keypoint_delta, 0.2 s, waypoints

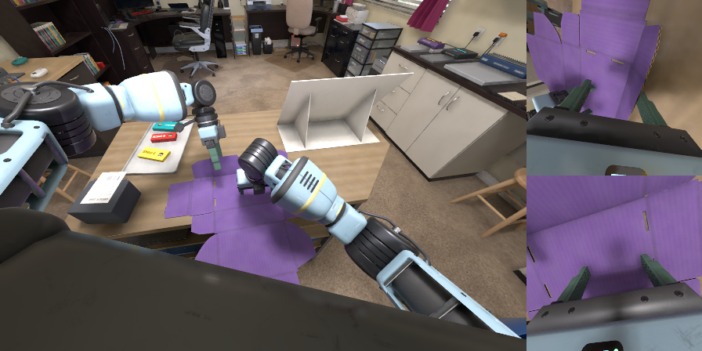R -21 486 338, -4 96 27, 99 0 15, 91. L -150 430 410, 16 89 -43, -14 45 88, 80. Base. Head 12 51. Camera 503, 0 78 63, 100 0 0

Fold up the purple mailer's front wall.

R502513503492499499501502499 L485496463531488500527512533 B500500500
